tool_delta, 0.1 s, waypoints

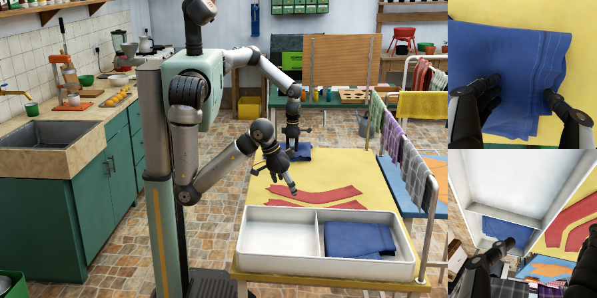R 202 675 1287, 42 91 -5, -18 13 97, 106, tips 0 -21 144, 23 103 128, 0 103 129, -23 104 128. L 314 843 2017, 0 100 0, -15 0 -99, 72, tips 0 46 145, 23 -44 147, 0 -44 147, -23 -44 147. Base. Camera 869, -1 37 93, 100 4 0

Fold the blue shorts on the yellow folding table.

R500500500500500500499t500499501i500499501m500503497r500500501 L499468502500499500502t500500500i500499500m500498500r500499499 B500500500
